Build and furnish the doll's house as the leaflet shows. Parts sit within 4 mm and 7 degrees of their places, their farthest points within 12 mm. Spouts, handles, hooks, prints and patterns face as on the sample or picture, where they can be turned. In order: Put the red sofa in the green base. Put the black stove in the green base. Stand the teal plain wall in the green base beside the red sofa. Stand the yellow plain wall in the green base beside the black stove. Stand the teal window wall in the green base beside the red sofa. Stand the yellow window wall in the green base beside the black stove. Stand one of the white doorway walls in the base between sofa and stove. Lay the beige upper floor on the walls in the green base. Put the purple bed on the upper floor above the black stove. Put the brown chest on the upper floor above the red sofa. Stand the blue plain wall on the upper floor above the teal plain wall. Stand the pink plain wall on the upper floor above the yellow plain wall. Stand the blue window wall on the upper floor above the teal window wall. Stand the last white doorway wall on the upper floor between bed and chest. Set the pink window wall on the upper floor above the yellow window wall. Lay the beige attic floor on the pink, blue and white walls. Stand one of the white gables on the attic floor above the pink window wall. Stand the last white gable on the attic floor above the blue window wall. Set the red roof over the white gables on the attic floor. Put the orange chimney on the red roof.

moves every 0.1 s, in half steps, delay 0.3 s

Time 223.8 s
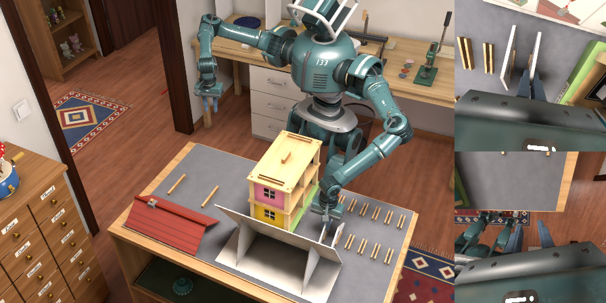C541 R464788651500600500403500526030e466727726 L571845532501600499413501550005e630753560

L496408505500472500500e519464506
L497416502500468500500
L497426502502466499500
L494432502503464500500
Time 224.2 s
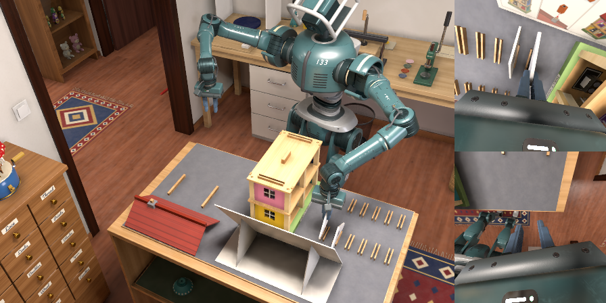C541 R464788651500600500403500526030e466727726 L570829532501600499410501543005e634746560

L492434503500464500500
L492434503500464500500
L491434502500464500500
L490436503500464500500
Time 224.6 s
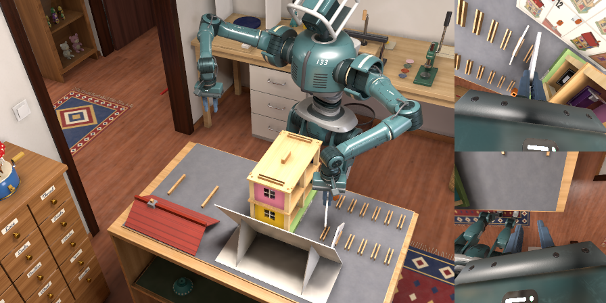C541 R464788651500600500403500526030e466727726 L569812532501600499402501518005e637740561

L486436505500466500500
L484436505500466500500
L476438505500464500500
L470442507500464500500e471468504
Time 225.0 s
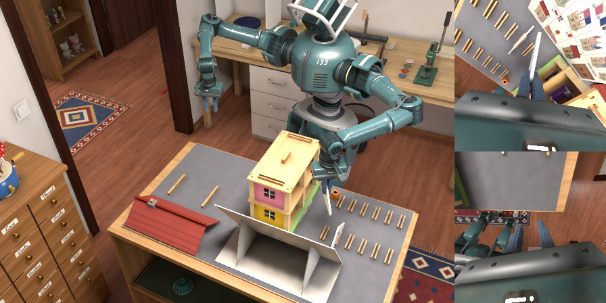C541 R464788651500600500403500526030e466727726 L567797533501600499400500490005e637736562

L460454510500464500500e461468504
L450466513500464500500
L441478514500464500500
L436484515500466500500
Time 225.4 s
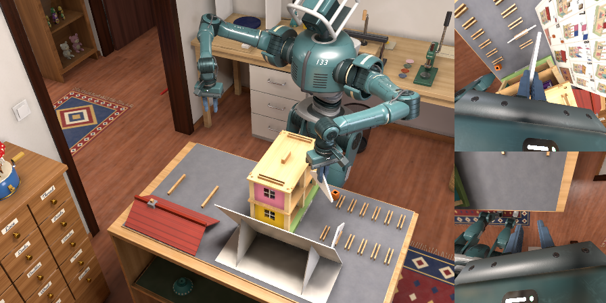C541 R464788651500600500403500526030e466727726 L562784534500600499407500464005e632730563

L436488515500464500500
L436488515500464500500
L433486517500464500500
L427484519500466500500
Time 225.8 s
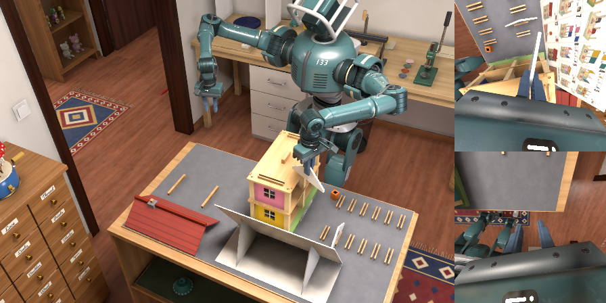C541 R464788651500600500403500526030e466727726 L550778537501600499420500440005e620725564

L422488519500470500500
L422494519500476500500
L436508515498484501500
L457518509
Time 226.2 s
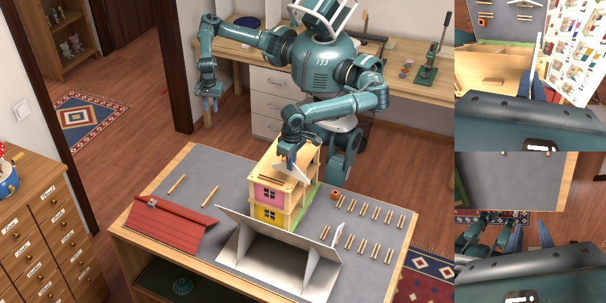C541 R464788651500600500403500526030e466727726 L535775541501600499439500421005e606723566

L481524504500498500500
L493524500
L498518501
hold
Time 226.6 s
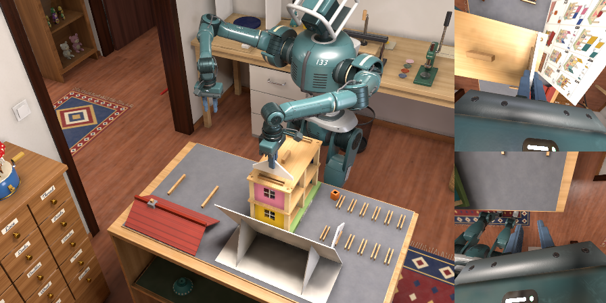C541 R464788652500600500403500526030e466727726 L521776544501600499449500414005e592725570

hold
hold
L502500499
L500504497498498501500
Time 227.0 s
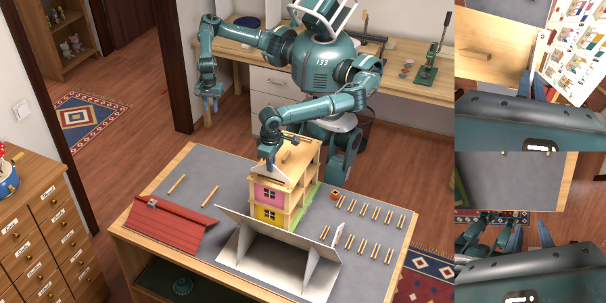C541 R464788651500600500403500526030e466727726 L520780544501600499450500414005e591726570

L500508497
L500510500
L500510500
L500512500
L500514500
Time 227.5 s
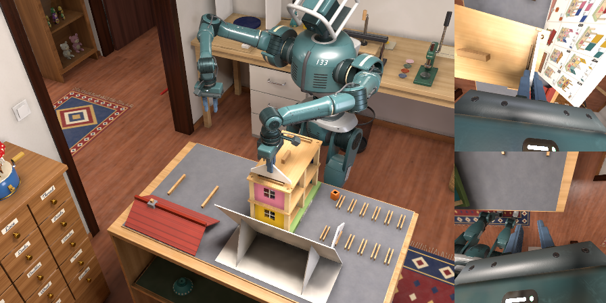C541 R464788651500600500403500526030e466727726 L520781544501600498450499413005e591726570

L500500500500500500500
hold
hold
hold
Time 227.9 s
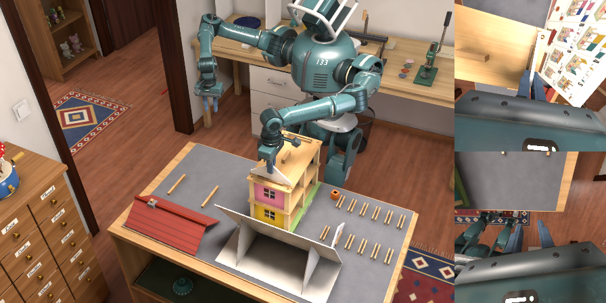C541 R464788652500600500403500526030e466727726 L520782544500600498451498413005e592727569

hold
hold
hold
hold
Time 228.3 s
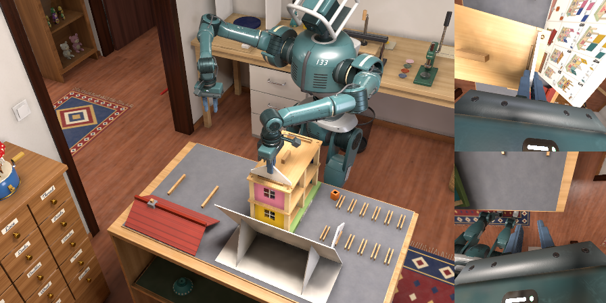C541 R464788652500600500403500526030e466727726 L520782544500600499450499413005e592727569

L503498500
L503502500
L500506500
L499510498
L500510500
L500510500
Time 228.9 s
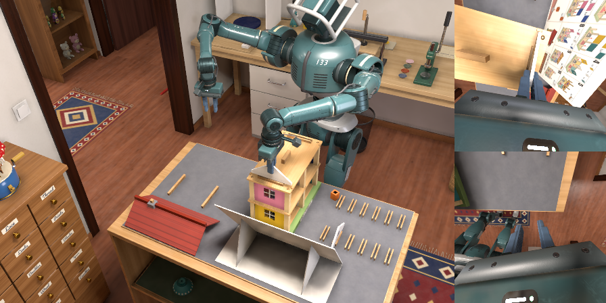C541 R464788651500600500403500526030e466727726 L521782544500600499450499413005e592727569

L500510500
L500508500
L500506500
hold
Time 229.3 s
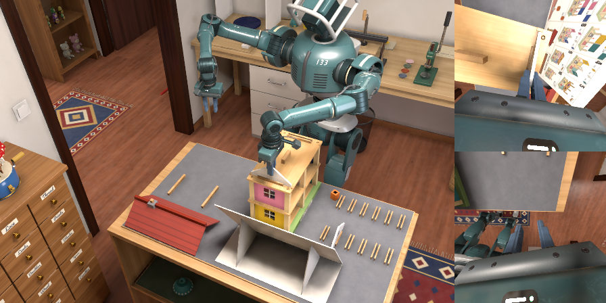C541 R464788651500600500403500526030e466727726 L521784544500600499450499413005e592728569

hold
L500504500500500500519
hold
hold
hold
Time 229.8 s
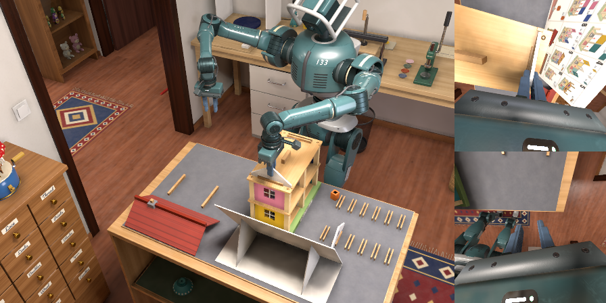C541 R464788652500600500403500526030e466727726 L521785544500600498450499413005e592728569

L500494500
L500482500
L498466501
L500446503
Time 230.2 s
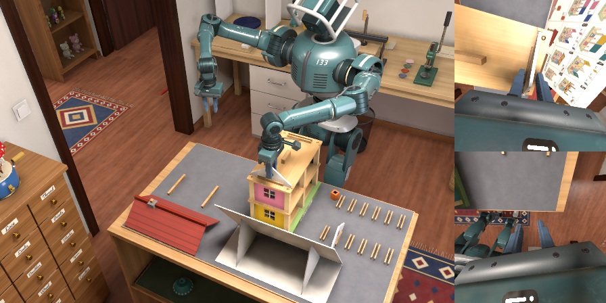C541 R464788651500600500403500526030e466727726 L521785544500600498450499413024e592728569

L507442500500502500500
L524462495500504500500
L542490486500508500500
L562518479502518499500
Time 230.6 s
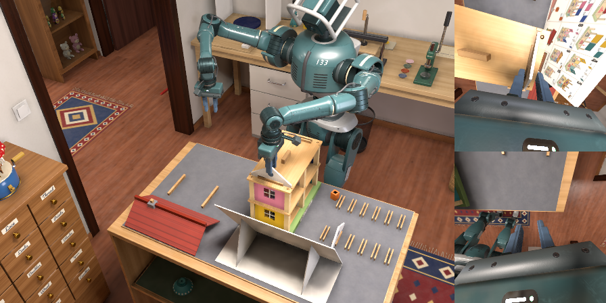C541 R464788651500600500403500526030e466727726 L520778544500600498450499413024e592725570

L570534477502528499500
L564538479500534500500
L554536482500536500500
L548536484502536499500
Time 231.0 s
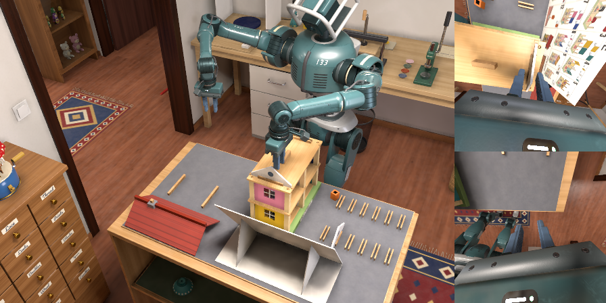C541 R464788651500600500403500526030e466727726 L529775542500600499444499417024e600724567

L549536486502536499500
L548534484500536500500
L548532484500536500500
L548532484500536500500
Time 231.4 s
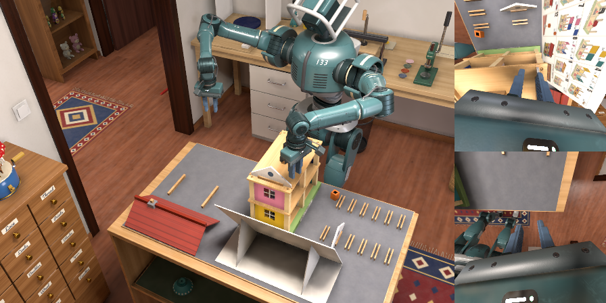C541 R464788652500600500403500526030e466727726 L542783538500600499424500435024e613728563

L548534487500538500500
L548534487500538500500e539512499
L548532484500536500500
L548532484500536500500
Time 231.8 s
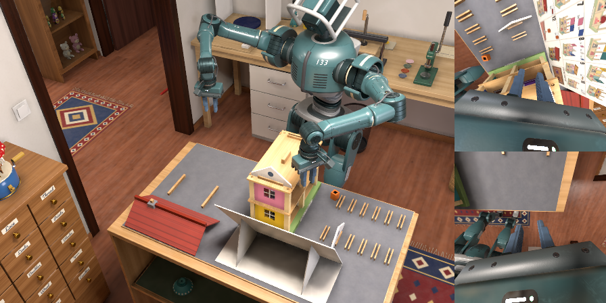C541 R464788651500600500403500526030e466727726 L552790534500600500409500458024e623732562

L546534485499536498500
L546536485499536498500
L545538487500536500500
L540542487500538500500
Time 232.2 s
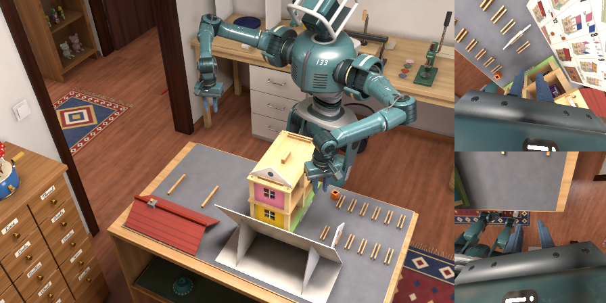C541 R464788652500600500403500526030e466727726 L563798531500600500401500486024e632735562

L536546488500538500500
L530552490500536500500
L528558491500536500500
L526570491500536500500
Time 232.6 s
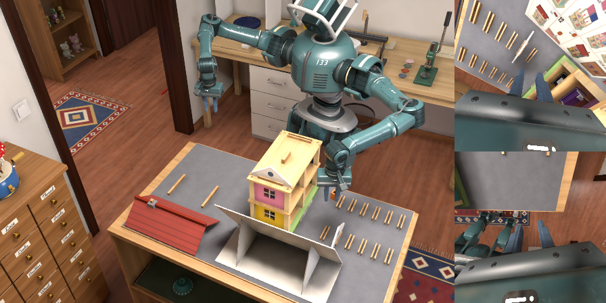C541 R464788651500600500403500526030e466727726 L573806528501600499401501514024e639740562

L520578493500530500500
L512576496498520501500e492518496
L506564498498512501500
L502546499
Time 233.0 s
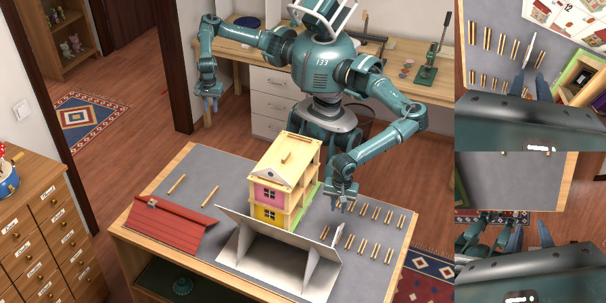C541 R464788651500600500403500526030e466727726 L579819526501600500409501540024e643745562

L502528499
L500512500
hold
hold
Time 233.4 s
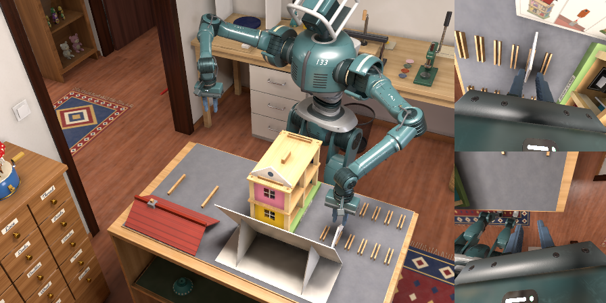C541 R464788651500600500403500526030e466727726 L581833526501600499414501550024e641749562

hold
L500514500
L500528500
L500544497499500498500
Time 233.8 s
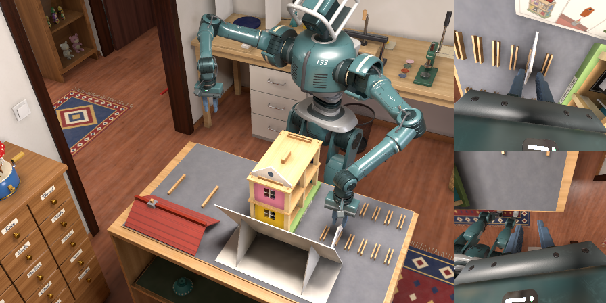C541 R464788651500600500403500526030e466727726 L581835526500600499413501550024e641749562

L500552497
L500544500
L500528500
L500512500
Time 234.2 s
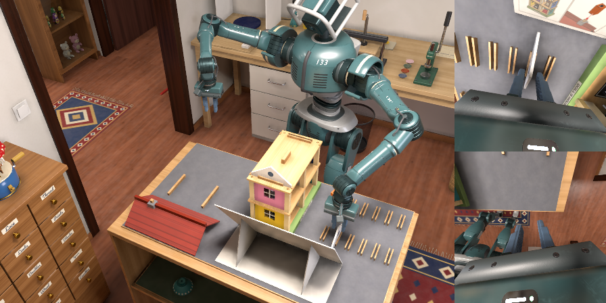C541 R464788651500600500403500526030e466727726 L581842526501600499413502550024e639751561

hold
hold
L500500500500500500476
hold
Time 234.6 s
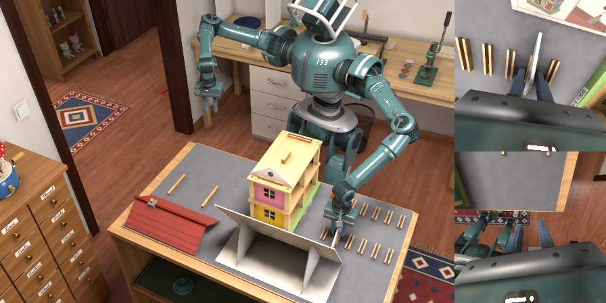C541 R464788651500600500403500526030e466727726 L581847526501600499413502550024e636754561

hold
hold
hold
hold
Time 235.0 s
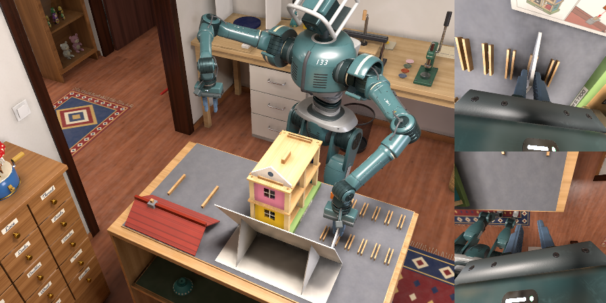C541 R464788651500600500403500526030e466727726 L581847526501600499413502550009e636754561

L502498499
L500488500
L500472500
L500452500500502500500
L500434503502504499500
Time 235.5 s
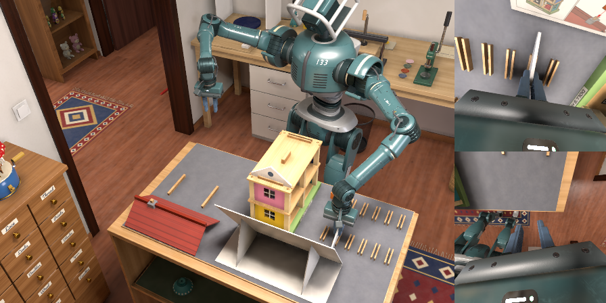C541 R464788651500600500403500526030e466727726 L581847526501600499413501550005e636754561

L497414510502510499500
L495400514500518500500e526464508
L493400518500528500500e520464507
L491408524502534499500e519470508
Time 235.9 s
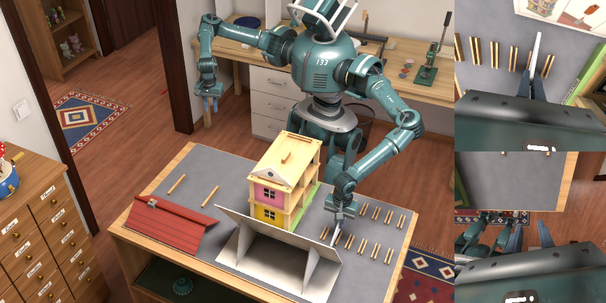C541 R464788651500600500403500526030e466727726 L581835526501600499415502552005e640751561

L490416527502536499500e512476506
L490422530502538499500e513476508
L488426534501538502500
L486430538501538502500
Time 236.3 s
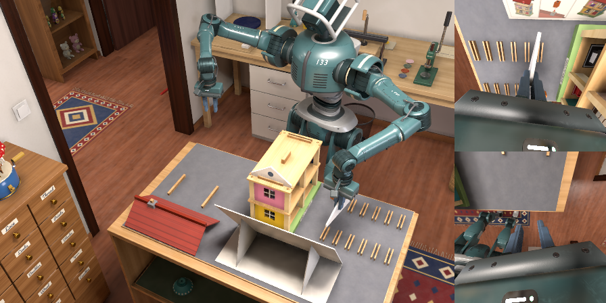C541 R464788651500600500403500526030e466727726 L579814530501600499428502569005e645744563

L484434542502536499500
L482436546502536499500
L480440550500538500500
L479442553500538500500
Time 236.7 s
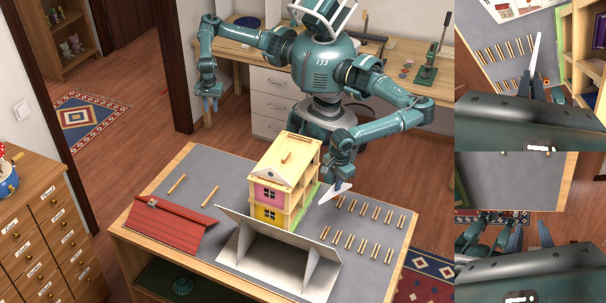C541 R464788651500600500403500526030e466727726 L576798538500600499450501587005e647739565

L479446556500536500500
L477448557500536500500
L478452561502536499500
L476456565502538499500e478472501
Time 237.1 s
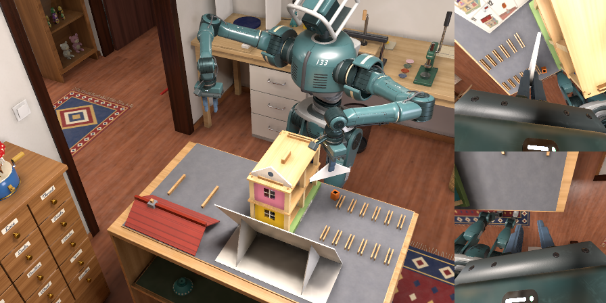C541 R464788651500600500403500526030e466727726 L572784549501600499476501597005e646735565

L475464566501536502500e477470502
L474468569501536502500
L474476572500538500500
L471486574500538500500
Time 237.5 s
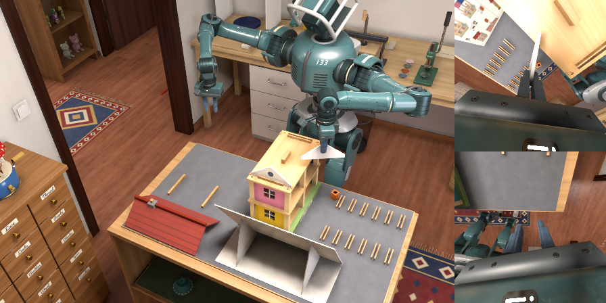C541 R464788651500600500403500526030e466727726 L567774563501600499504501600005e642730565

L468498581502536499500
L466506588502532499500
L466516588501526502500e445478503
L468522581501520502500
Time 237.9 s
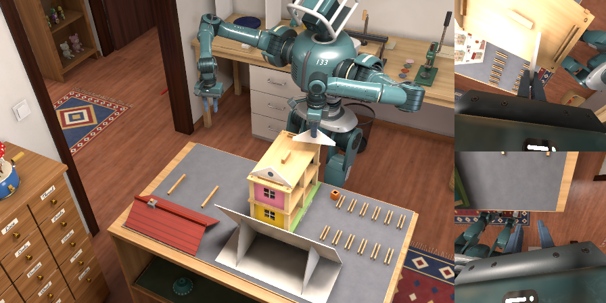C541 R464788651500600500403500526030e466727726 L560770579500600499532501595005e635725565

L478526561500512500500
L486528538
L493528518
L498526507
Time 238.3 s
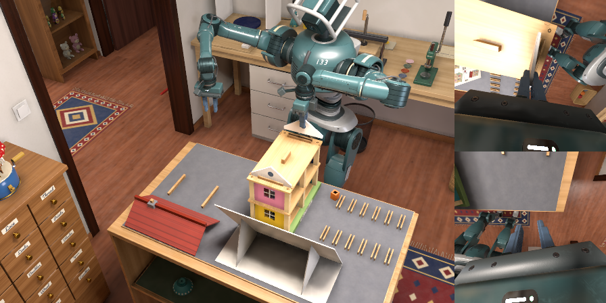C541 R464788652500600500403500526030e466727726 L553774597500600499549501587005e623721565

L500514500
L500504500
hold
hold
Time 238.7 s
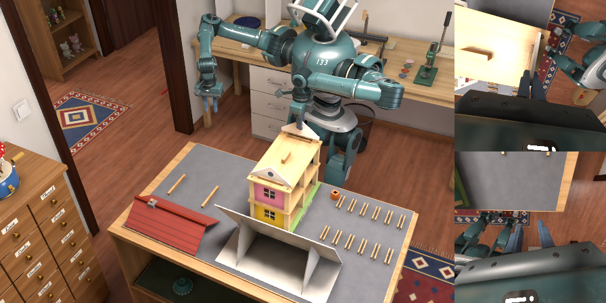C541 R464788651500600500403500526030e466727726 L552779601500600499550501587005e618721565

hold
L500504500
L500506500503500500500
L500510500
L499510498
L499512498
L500512500
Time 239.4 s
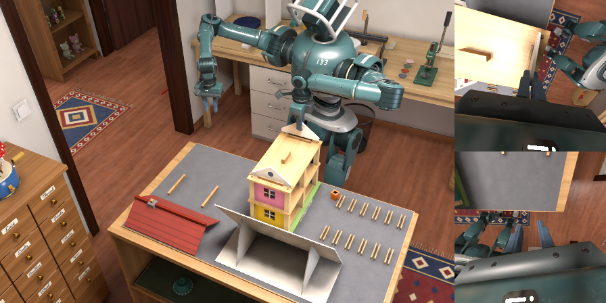C541 R464788651500600500403500526030e466727726 L552780601500600500550500587005e618722565

L500512500
L500510500
L500510500
L500508500
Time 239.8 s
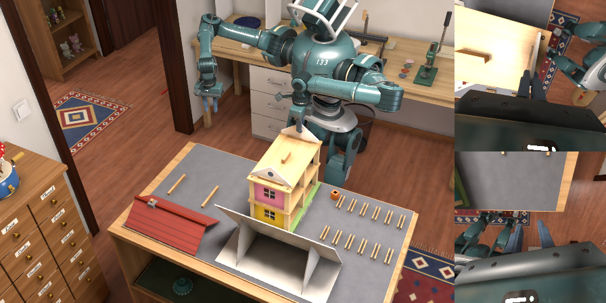C541 R464788651500600500403500526030e466727726 L552783601500600500550500587005e618724564

hold
hold
R500494500 L500504500500500500519
R498488501 L500502500
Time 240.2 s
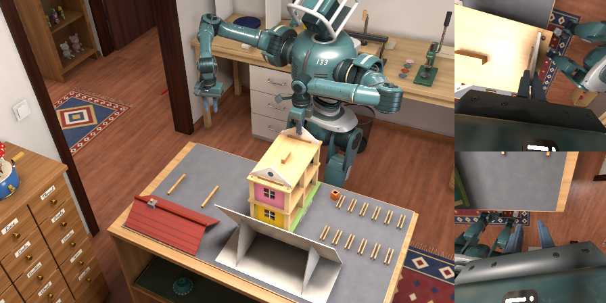C541 R464788652500600500403500526030e466727726 L552784601500600500550500587005e618724564

R498486501 L500492500
R498488501 L500474500
R498492501 L500452500
L502436503e505470514
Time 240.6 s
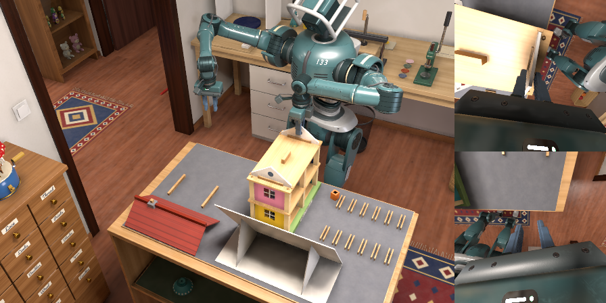C541 R464786652500600500403500526030e466727726 L552785601500600500550500587021e618725564

L510438510500494500500e512468513
L523454520500488500500e517474512
L541478535500480500500
L557500547499474498500
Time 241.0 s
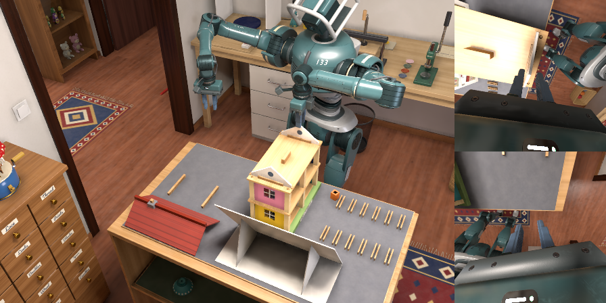C541 R464785652500600500403500526030e467726726 L552774601500600500549500587024e619721565

L561510552499478498500
L557510550500486500500
L542508536500492500500
L527506522
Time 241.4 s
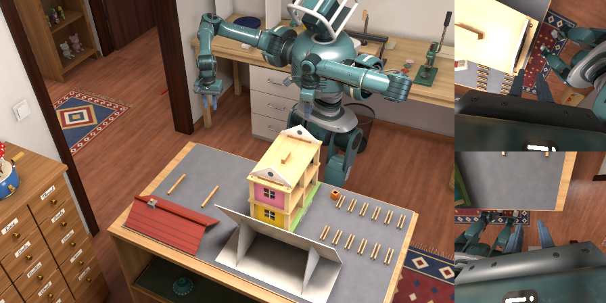C541 R464785652500600500403500526030e467726726 L562770610500600500535500594024e624716568

L512504509
hold
L500500500
hold
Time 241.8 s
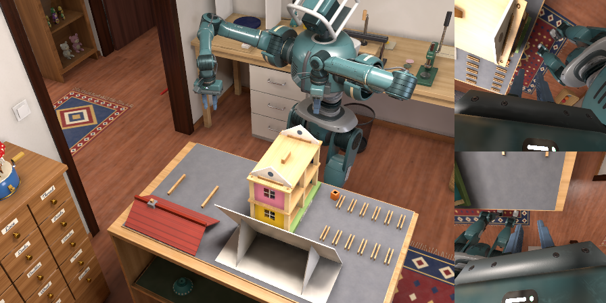C541 R464785652500600500403500526030e467726726 L570771617500600499530501595024e628715568

hold
B499498504
B498496511
B497493519
B496489527
B495486534
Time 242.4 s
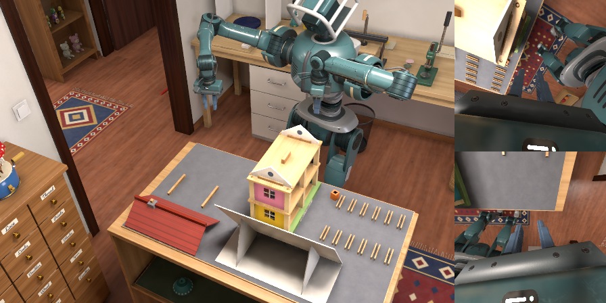C541 R464785652500600500403500525030e466726726 L570771617500600500530500595024e628715569

B494484541
B493481548
B492478554
B491476560
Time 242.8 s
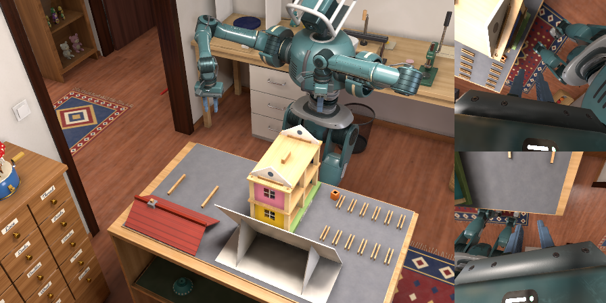C541 R465785646500600500402500518030e462726721 L574771620500600500522500597024e635715576

B491474565
B490472570
B490470574
B490469577
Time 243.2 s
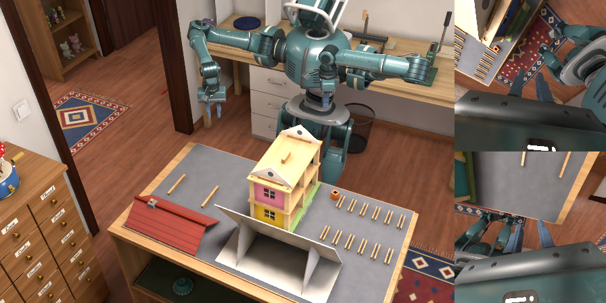C541 R468785635500600500400500502030e453726709 L580771627500600500506500600024e648715594

B489468580
B489468581
B489467582
B489466583
